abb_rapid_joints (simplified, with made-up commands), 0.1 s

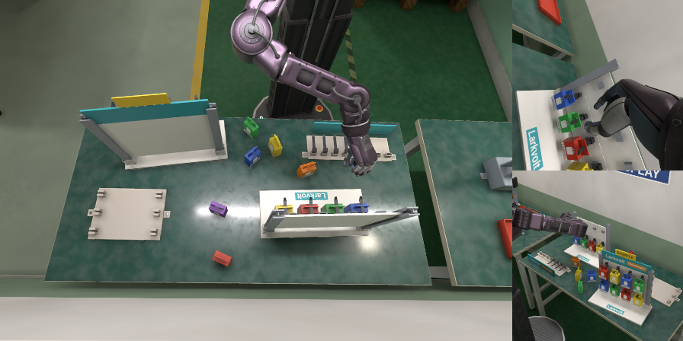R joints 58 41 -82 100 20 -55 46, 561 -113 270, 24 -17 -95, 88 45 14, 15, tips 13 19 104, 13 57 105, 5 36 62, -8 34 55, -18 33 50. Torso joints 824. Base. Camera 746 -446 920, -33 11 -94, 20 98 4
MoveAbsJ [57.9,40.8,-82.4,99.9,20.2,-54.5,46.3], v10, fine, tool0;
g_MoveTo 15.5;
Set_thumb [12.9,18.8,104.5];
Set_index [13.1,57.4,105.1];
Set_middle [5.1,36.3,61.9];
Set_ring [-7.9,33.9,55.0];
Set_little [-17.9,32.9,49.7];
Set_torso [823.8];
Set_base [0.0,0.0,0.0];

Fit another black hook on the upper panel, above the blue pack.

MoveAbsJ [53.4,40.2,-85.8,103.6,10.3,-53.0,45.0], v300, fine, tool0;
g_MoveTo 2.5;
Set_thumb [13.8,32.6,101.0];
Set_index [14.5,45.4,101.6];
Set_middle [5.1,36.4,60.4];
Set_ring [-8.0,34.4,54.9];
Set_little [-17.8,32.9,48.7];
Set_base [0.0,-0.2,0.0];
